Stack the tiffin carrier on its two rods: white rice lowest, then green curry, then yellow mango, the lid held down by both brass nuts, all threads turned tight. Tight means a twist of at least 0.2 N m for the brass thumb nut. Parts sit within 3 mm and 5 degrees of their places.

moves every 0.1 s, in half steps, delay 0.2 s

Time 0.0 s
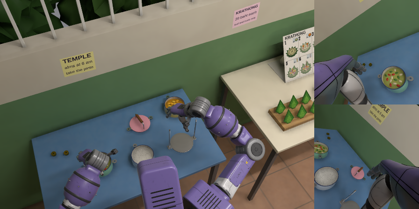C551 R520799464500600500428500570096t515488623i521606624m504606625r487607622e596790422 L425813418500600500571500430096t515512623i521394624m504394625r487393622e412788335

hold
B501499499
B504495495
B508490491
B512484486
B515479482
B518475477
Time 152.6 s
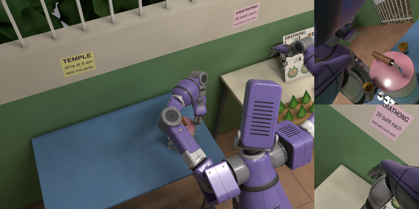C551 R659799563500600500460500591096t515488623i521606624m504606625r487607622e699770476 L547827489501600500491500600020t515471624i524436625m506436625r490457556e510778453

L498498500500488500500t500501500i500498500m500498500
L500498500500478500500t501502500i500497500m500498500
L500498500500462500500t501503500i500496500m500497500e485494486
L500498500500440500500t501504500i500496500m500495500r500502504
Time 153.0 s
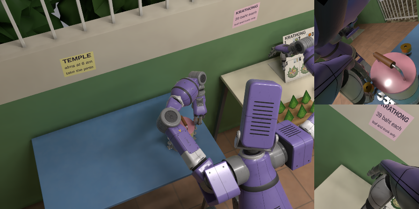C551 R659799563500600500460500591096t515488623i521606624m504606625r487607622e699770476 L546826488500600500485500599023t514473624i524435626m506435626r490457556e510778452

L500498500500420500500t500502500r500503506
L500500500500406500500t500501500r500503507e447498448
L500500498500396498500r500501506
L500498498500388498500
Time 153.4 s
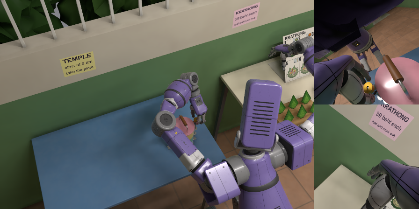C551 R659799563500600500460500591096t515488623i521606624m504606625r487607622e699770476 L546826489500600500441500581032t515476624i524430626m506429626r490460560e504778448

L500498498500390498500
L500500500500390498500r500500501e443508414
L500500500500386498500r500500501
L500500500502388499500
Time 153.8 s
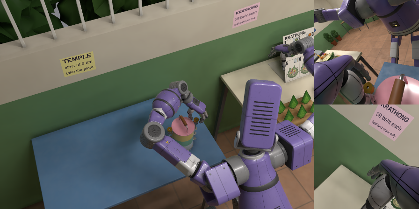C551 R659799563500600500460500591096t515488623i521606624m504606625r487607622e699770476 L546826488499600500401499516032t515477624i524430626m506429626r490460565e492777433

L500498500502394500500
L502498499502400500500e498448440
L502498499502412499500
L500500498502420499500e512456474
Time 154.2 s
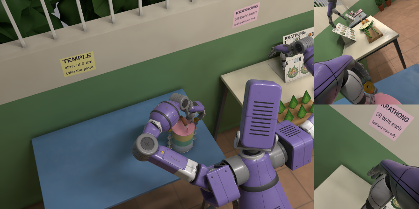C551 R659799563500600500460500591096t515488623i521606624m504606625r487607622e699770476 L546826489499600499419499441032t515477624i524430626m506429626r490460566e485774417

L500500498500420500500e508480494
L500500500500416500500e506498516
L501500502500412500500e508510537
L501500502500402500500e516516563
